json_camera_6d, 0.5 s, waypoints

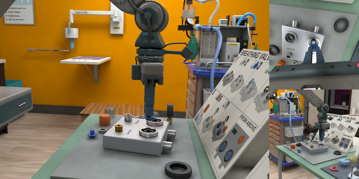R 36 51 643, -2 98 19, 6 19 -98, 10. Base. Camera 290, 3 -98 -20
{"arm": {"position": [0.036, 0.051, 0.643], "rotation": [0.998, 0.011, 0.068, 0.064, 0.194, -0.979], "gripper": 0.010}, "base": [0.000, 0.000, 0.000]}

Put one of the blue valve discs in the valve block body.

{"arm": {"position": [0.036, 0.083, 0.652], "rotation": [0.998, 0.013, 0.060, 0.056, 0.194, -0.979], "gripper": 0.000}, "base": [0.000, 0.000, 0.000]}
